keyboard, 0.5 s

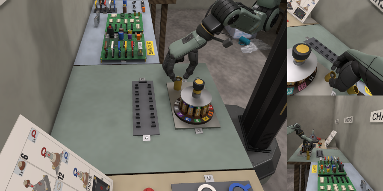R 138 499 679, 0 100 0, -100 0 -6, 27, tips 20 33 148, 31 79 150, 7 80 149, -14 50 70. Camera 572, 1 66 75, 100 -1 0

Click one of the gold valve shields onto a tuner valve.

> r4 l1 thumb 0 -1 0 middle 1 0 0 ring 0 -1 6
